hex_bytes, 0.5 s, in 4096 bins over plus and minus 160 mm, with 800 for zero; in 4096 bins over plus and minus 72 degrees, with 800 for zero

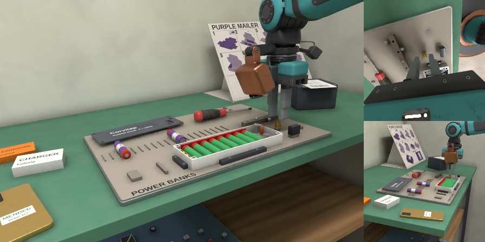R 217 201 631, 0 100 0, 47 0 -88, 23. Camera 1106, -2 32 95, 100 5 0

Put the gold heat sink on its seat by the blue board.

8028008D680180080EC98
